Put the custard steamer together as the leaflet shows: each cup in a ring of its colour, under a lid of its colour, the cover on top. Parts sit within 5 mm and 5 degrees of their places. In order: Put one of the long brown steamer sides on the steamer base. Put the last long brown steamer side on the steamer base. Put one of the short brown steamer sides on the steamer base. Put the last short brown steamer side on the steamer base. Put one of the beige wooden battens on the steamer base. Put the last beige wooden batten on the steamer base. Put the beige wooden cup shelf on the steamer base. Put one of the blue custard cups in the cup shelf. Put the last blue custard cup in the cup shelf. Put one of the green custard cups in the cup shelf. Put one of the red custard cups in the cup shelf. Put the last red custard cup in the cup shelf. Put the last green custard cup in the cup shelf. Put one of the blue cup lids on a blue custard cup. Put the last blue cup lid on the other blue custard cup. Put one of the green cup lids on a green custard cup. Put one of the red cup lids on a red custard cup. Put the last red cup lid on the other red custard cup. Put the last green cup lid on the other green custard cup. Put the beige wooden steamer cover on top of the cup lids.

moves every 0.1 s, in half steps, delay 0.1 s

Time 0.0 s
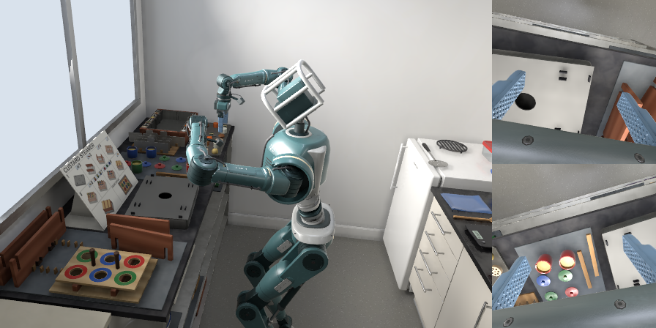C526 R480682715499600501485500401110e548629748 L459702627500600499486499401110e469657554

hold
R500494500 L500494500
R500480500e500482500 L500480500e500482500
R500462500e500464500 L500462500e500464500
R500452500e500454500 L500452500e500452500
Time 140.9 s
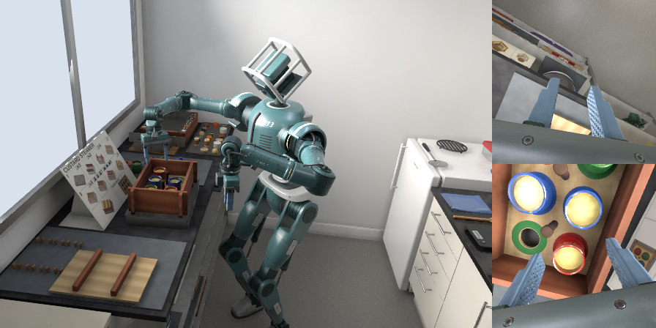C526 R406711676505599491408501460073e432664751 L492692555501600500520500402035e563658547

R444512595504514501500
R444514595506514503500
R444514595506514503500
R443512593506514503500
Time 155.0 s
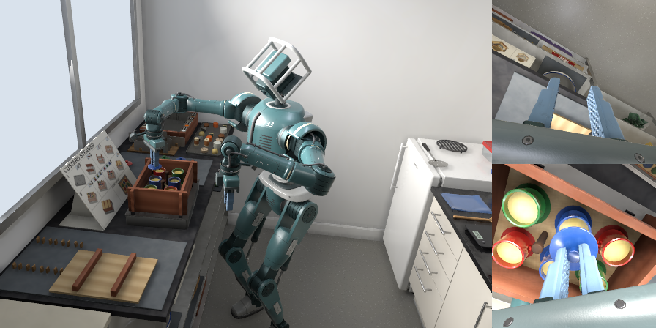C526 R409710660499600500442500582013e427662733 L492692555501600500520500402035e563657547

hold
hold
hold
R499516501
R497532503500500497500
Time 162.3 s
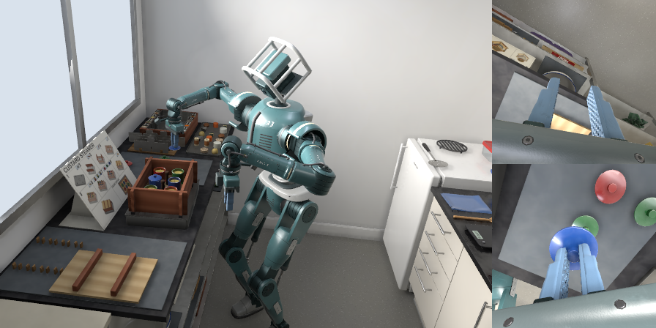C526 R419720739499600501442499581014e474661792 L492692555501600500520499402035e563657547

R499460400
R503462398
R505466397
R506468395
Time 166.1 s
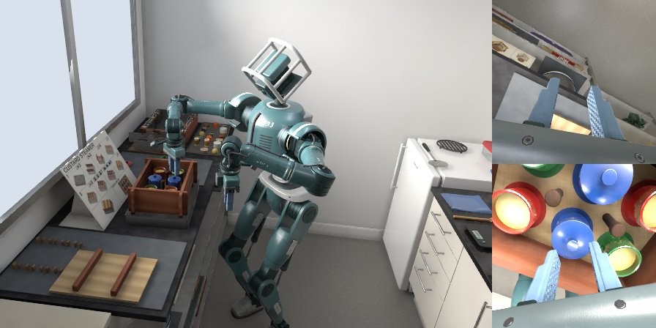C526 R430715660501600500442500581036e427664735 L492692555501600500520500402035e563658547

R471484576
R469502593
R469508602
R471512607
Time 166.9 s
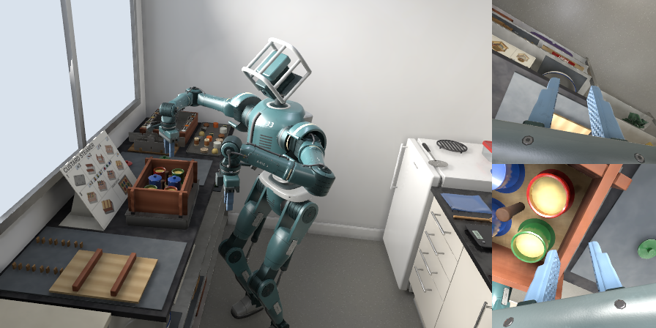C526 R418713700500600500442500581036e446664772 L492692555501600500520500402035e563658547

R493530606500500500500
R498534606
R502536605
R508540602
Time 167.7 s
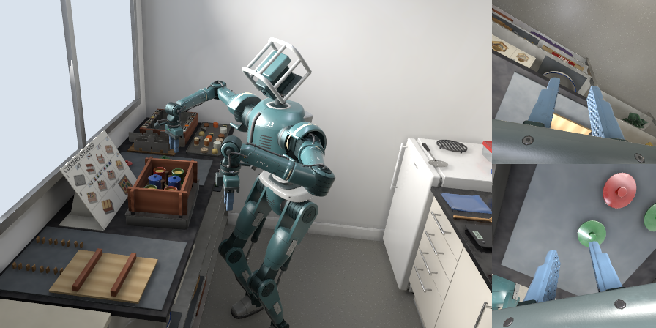C526 R419727741500600500442500581036e472660792 L492692555501600500520500402035e563658547

R506576531
R501572513
R501556504
R501530501
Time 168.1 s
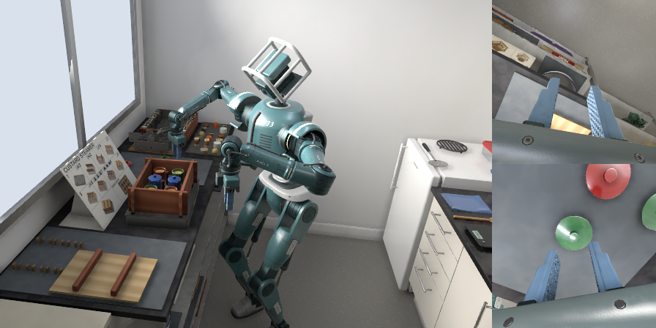C526 R420742749500600500442500581036e475660793 L492692555501600500520500402035e563657547

R500510500
hold
hold
R501518499499500501500
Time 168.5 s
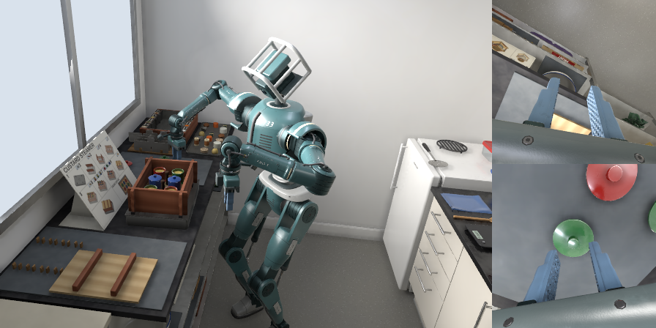C526 R420746749500600501442499581036e473660792 L492692555501600500520500402035e563657547

R501534499
R500540500
R499532499
R500520500
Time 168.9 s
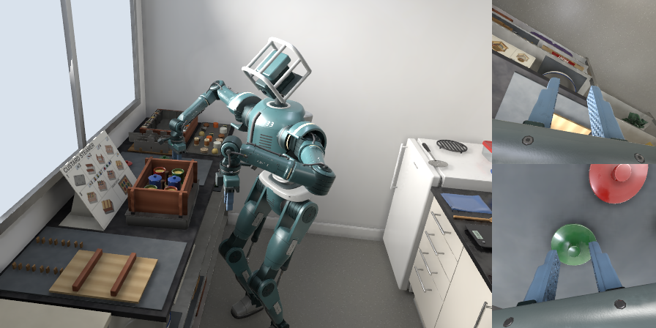C526 R420752749499600500442499581036e471660791 L492692555501600500520500402035e563657547

R500508500501500501464
R500504500
R500502500500500500500
R500502500
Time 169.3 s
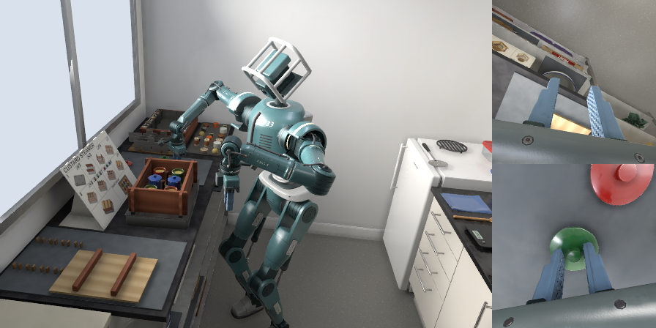C526 R420754749498600501442499581019e470661791 L492692555501600500520500402035e563657547

hold
hold
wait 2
R500476500
R500450497
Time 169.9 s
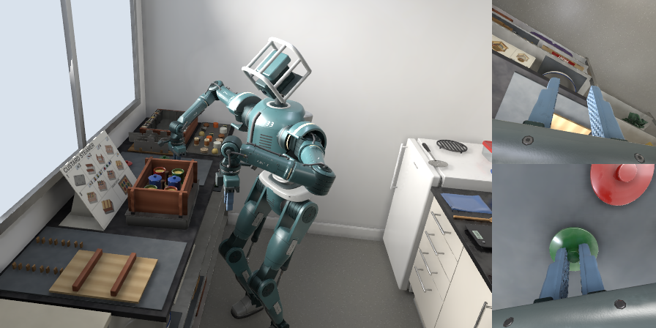C526 R420754749499600500442499581014e470661791 L492692555501600500520500402035e563657547

R500422492
R499404484e530500513
R494398472
R495402458
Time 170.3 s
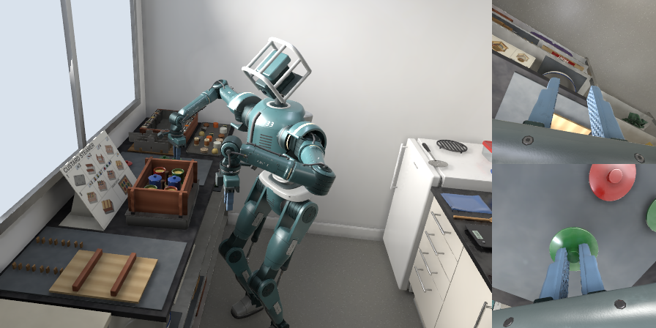C526 R420740747498600500442499581014e475660793 L492692555501600500520500402035e563657547

R492412441
R490422428
R488438414
R488452405
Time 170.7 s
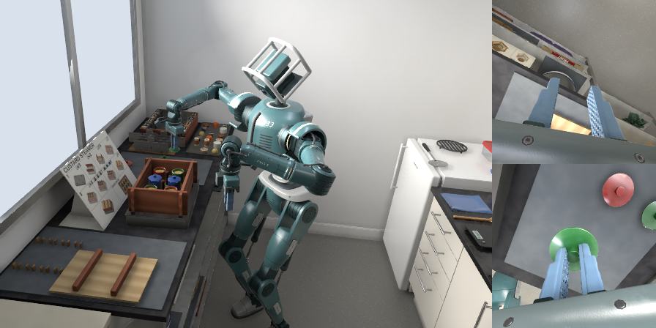C526 R419719734499600500442499581014e467661789 L492692555501600500520499402035e563657547

R488466397
R488476394
R486484392
R486486392500500500500e420502422
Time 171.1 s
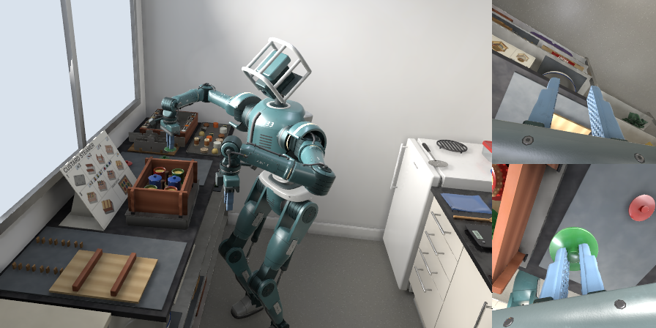C526 R417713715499600500442499581014e454663780 L492692555501600500520499402035e563657547

R486486392e427500418
R486486392e434496413
R486488392
R486488392
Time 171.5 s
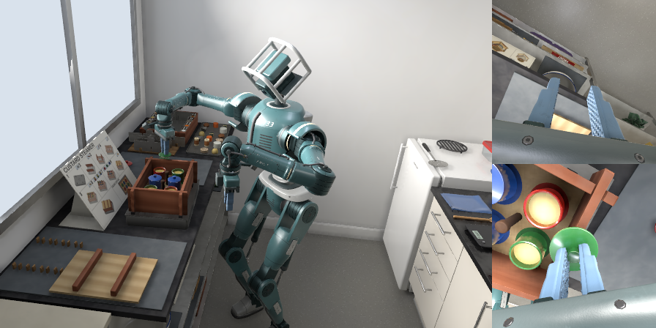C526 R414709690500600500442499581014e435663758 L492692555501600500520499402035e563657547

R488488394
R486486392500500500500
R486486392
R488486391
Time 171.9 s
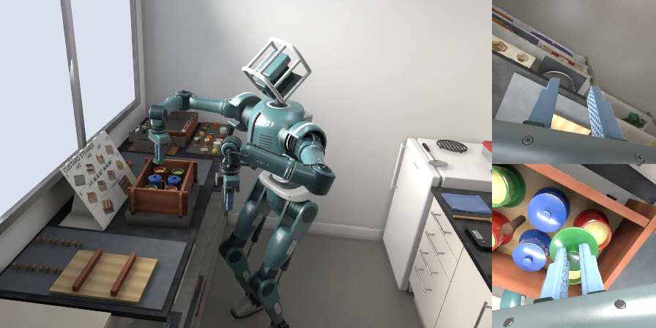C526 R411707667500600501442500581014e427662736 L492692555501600500520499402035e563657547

R488486394
R488490397
R490506414
R492522435
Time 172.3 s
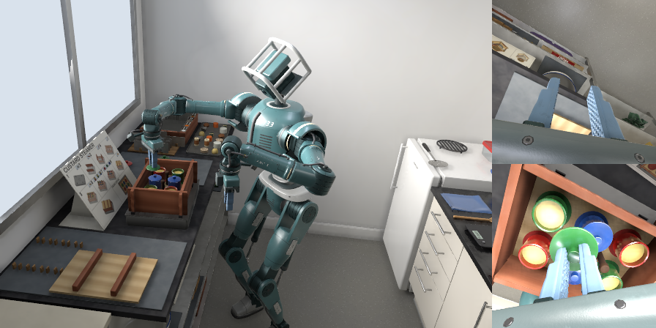C526 R409705645501600501442500581014e426661715 L492692555501600500520499402035e563657547

R494538466
R497542489
R499530501
hold
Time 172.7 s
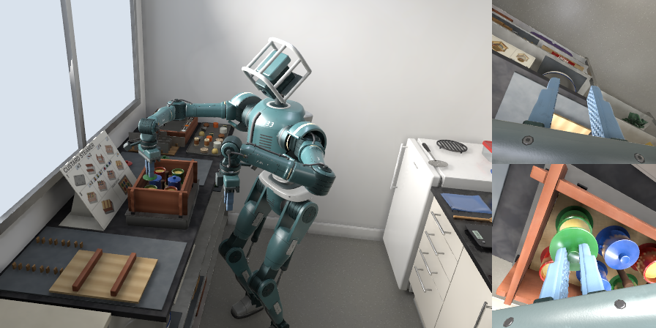C526 R408711638500600500442500581014e427664710 L492692555501600500520499402035e563657547

hold
R500500500
R500502500
R500516500
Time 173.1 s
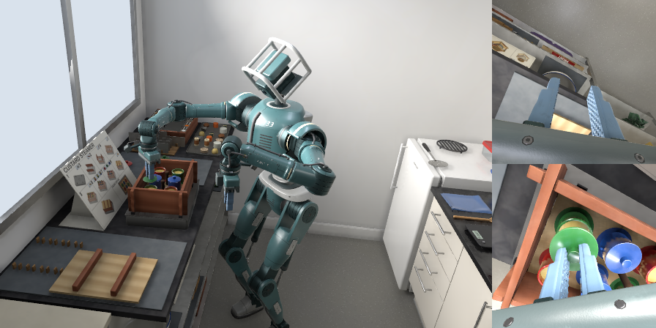C526 R408713639500600500442500581014e427664711 L492692555501600500520500402035e563657547

R501530501
R501538501
R500538500
R500532500
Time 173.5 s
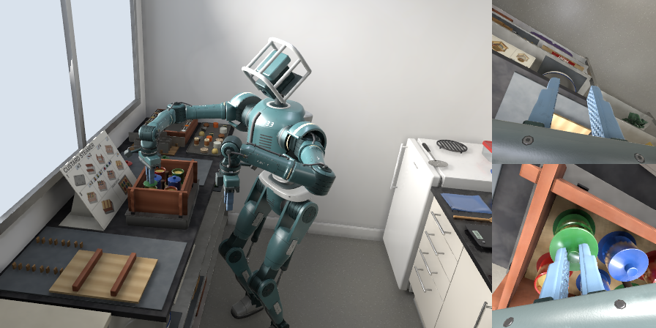C526 R408719639500600500442500581014e427667711 L492692555501600500520500402035e563657547

R500522500
R500512500
R500504500500500500515
R500500500
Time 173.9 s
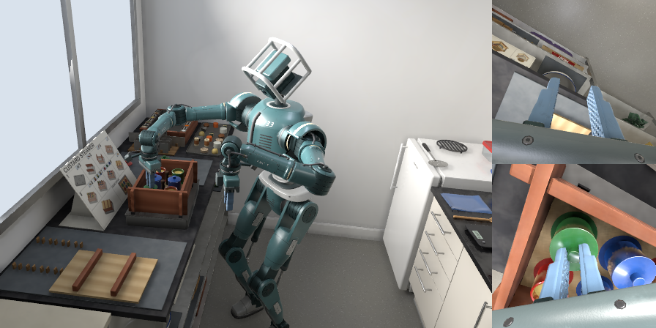C526 R408723639500600500442500581017e427669711 L492692555501600500520500402035e563657547

hold
hold
hold
hold
R499476501
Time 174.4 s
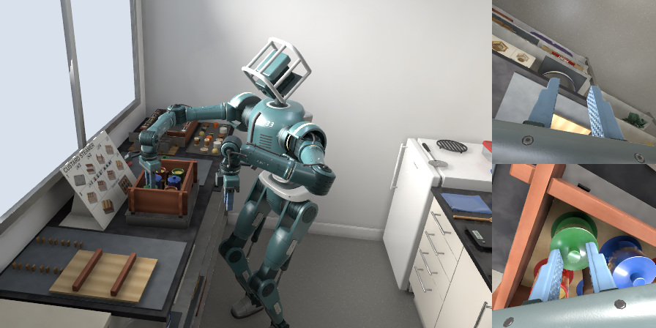C526 R408723639500600500442500581029e427669711 L492692555501600500520500402035e563657547

R497452506500502500507e497470503
R489436525500504503500
R476442552499506504500
R460468582499510507500
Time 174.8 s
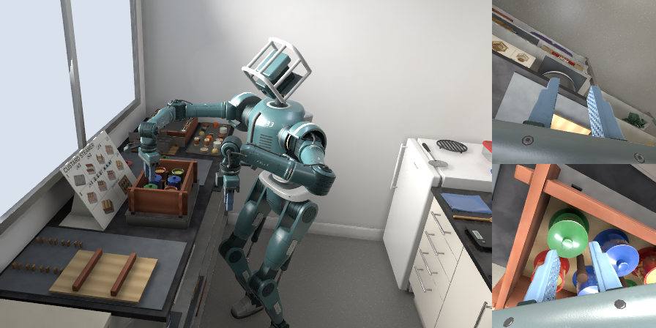C526 R407713642499600500443499583036e426664713 L492692555501600500520500402035e563657547

R450496603500514508500
R446512616499516510500
R444516617499516510500
R444518617499514510500
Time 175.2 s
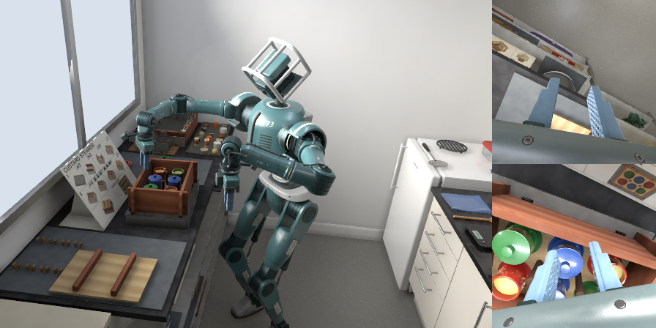C526 R395712667491600499454497589036e427664736 L492692555501600500520500402035e563657547

R444518617499514510500
R444516617496516510500
R443514616496516510500
R444516617497514511500
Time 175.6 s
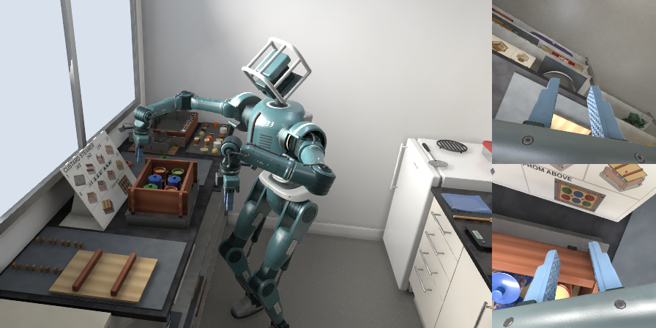C526 R384715688485599498462496593036e432665750 L492692555501600500520500402035e563657547

R444516617497514511500
R444516617496516510500
R444514614496516510500
R444516614496514510500
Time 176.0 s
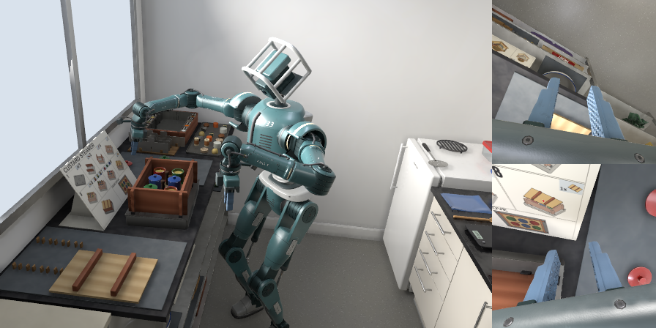C526 R372719713478597497473496596036e439666764 L492692555501600500520500402035e563657547

R446516616496514510500
R444518617496516510500
R446522613496514510500
R453540600496512510500e506502509
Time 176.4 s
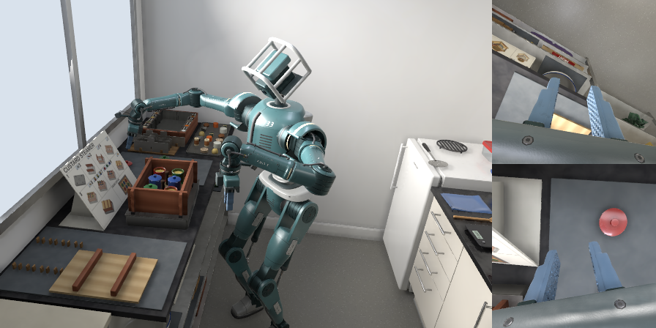C526 R361722737471596497484498599036e444666771 L492692555501600500520500402035e563657547

R460558582496510507500
R473574555497508506500
R484584532
R494574514500502503500
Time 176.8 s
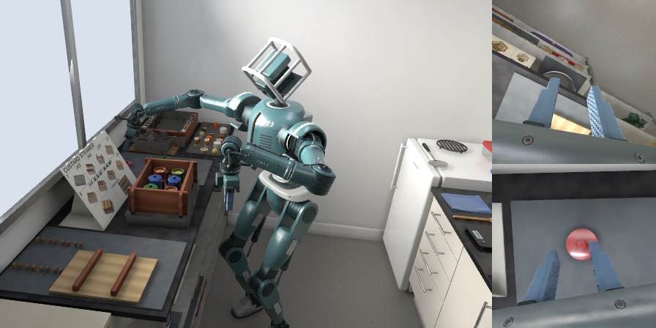C526 R354735752466594496490500600036e444668770 L492692555501600500520500402035e563657547

R497556503
R501532499
R501512499
hold
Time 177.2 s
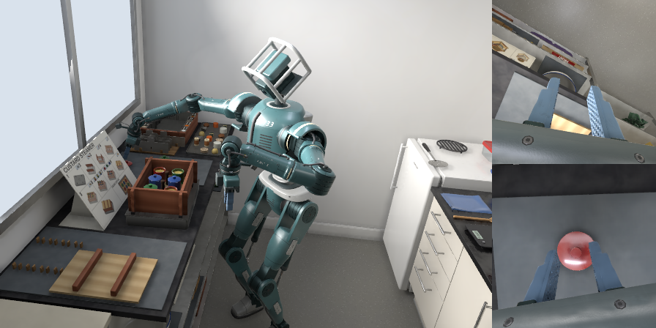C526 R353745753465594497491500600036e443672768 L492692555501600500520500402035e563657547

hold
R499516499
R497534500
R500542500
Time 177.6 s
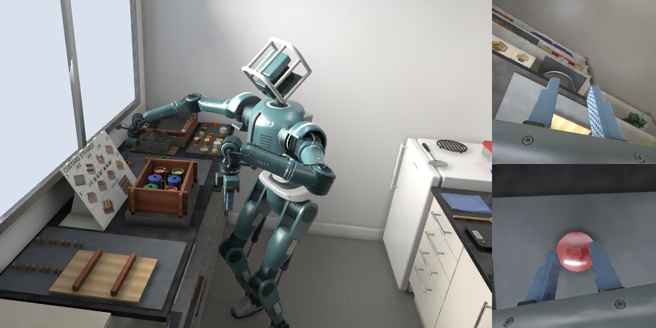C526 R353747753465594497491500600036e442673768 L492692555501600500520500402035e563657547

R500534500
R500520500
R499508499500500500464
hold
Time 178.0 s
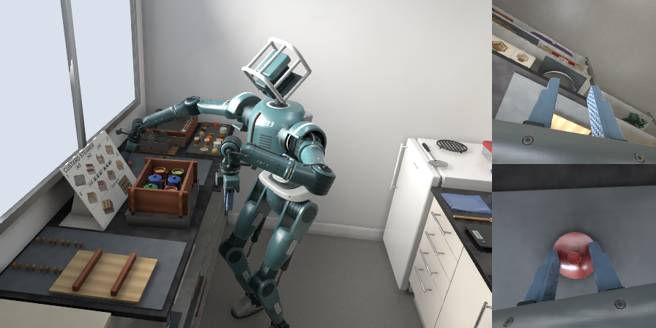C526 R353753753465594497491500600036e441675765 L492692555501600500520500402035e563657547

R500502500
hold
hold
hold
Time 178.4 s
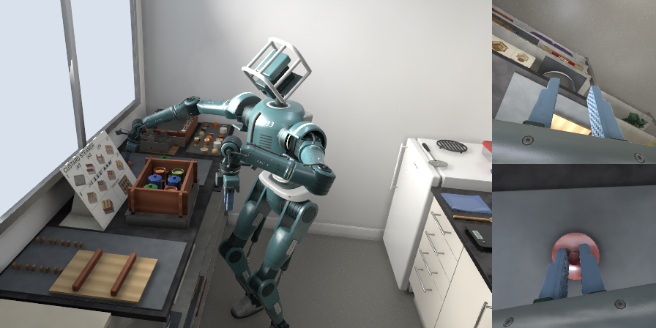C526 R353753753465594497491500600014e441676765 L492692555501600500520500402035e563657547

hold
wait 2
R500476500
R503450497
R509420489
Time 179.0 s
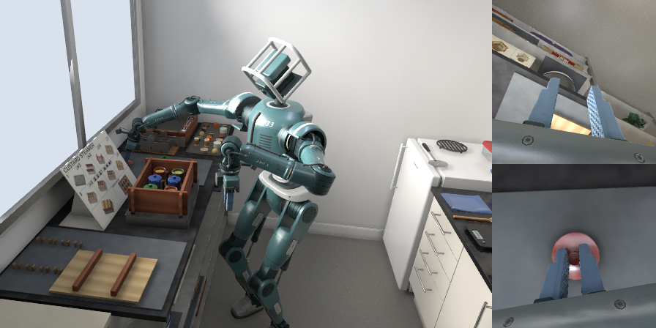C526 R353750753465594497491500600014e441675766 L492692555501600500520500402035e563657547

R518408476
R531408461
R544420445
R553436431
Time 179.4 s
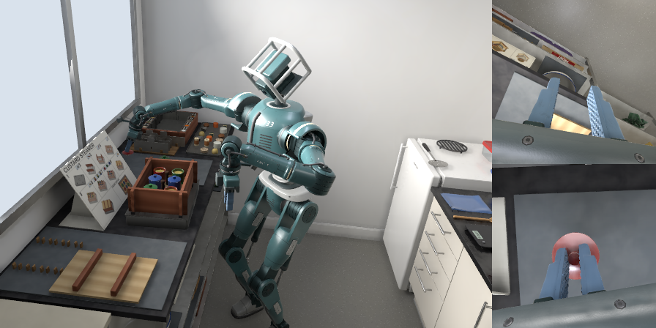C526 R358732747465594497491500600014e446668772 L492692555501600500520500402035e563657547

R558450422
R563458418
R563460418
R563460418
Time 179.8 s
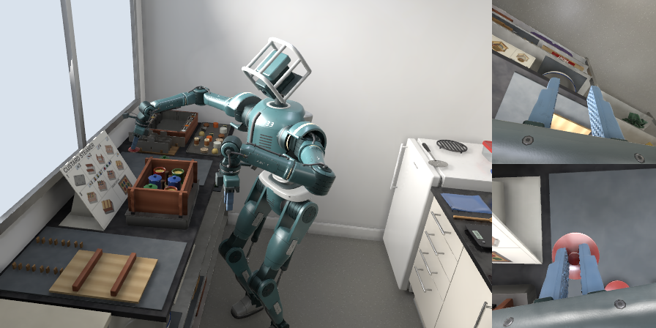C526 R370722731465594497491500600014e450665776 L492692555501600500520500402035e563657547

R563462418
R563462418
R563460418e479492482
R563460418e475490477
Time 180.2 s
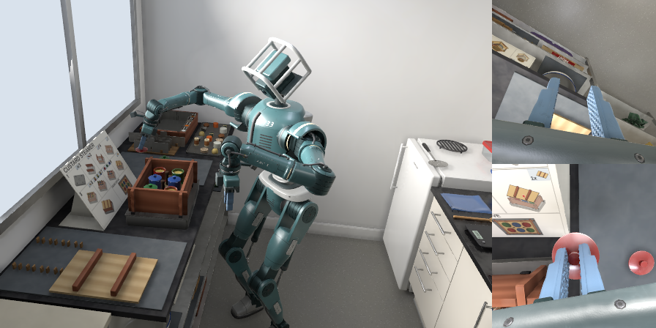C526 R383713715465594497491500600014e449665776 L492692555501600500520500402035e563657547

R563460418e470490470
R563462418500500497500
R563460418
R563466418
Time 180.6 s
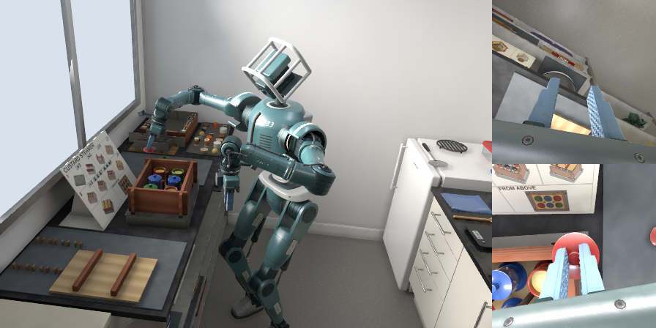C526 R396705697466594497491500600014e443663769 L492692555501600500520499402035e563657547

R560478424
R547510439
R531540458
R517556477
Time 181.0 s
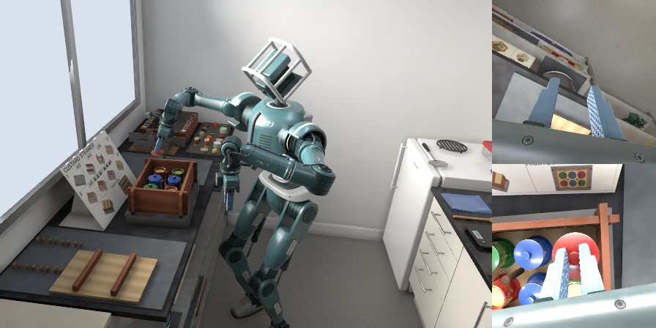C526 R408703683466594497491500600014e436662759 L492692555501600500520500402035e563657547

R506550492
R500532500
hold
hold
